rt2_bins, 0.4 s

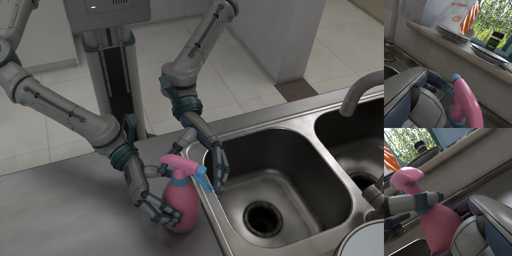R 766 0 83, 44 83 -34, 88 -47 0, 72, tips 15 7 122, 21 94 122, 4 95 123, -13 96 120, -28 92 103. L 780 18 162, 64 -61 -46, -70 -72 -1, 93, tips 15 11 122, 21 -104 119, 4 -106 123, -13 -105 120, -28 -101 99. Camera 1151 -126 713, -65 25 -72, 35 94 1

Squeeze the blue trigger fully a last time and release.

0 128 128 128 128 128 128 94 128 103 134 128 136 126 128 139 128 128 132 127 128 128 128 119 137 135 128 128 128 0 128 128 128 128 128 128 128 129 128 128 128 128 128 129 129
